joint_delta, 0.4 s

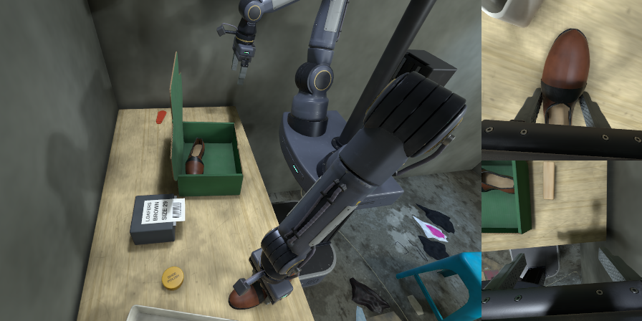R joints -3 -6 -9 120 -23 60 4, 332 -300 1083, 10 0 -100, 0 -100 0, 110. L joints 18 37 -17 109 -16 26 -2, 386 394 845, 0 0 -100, 26 -97 0, 56. Torso joints 568. Base. Camera 562 570 1515, -23 -67 -71, -97 22 11

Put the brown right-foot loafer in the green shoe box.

R500500500500500500499500 L397425464524506579601491 B500500500
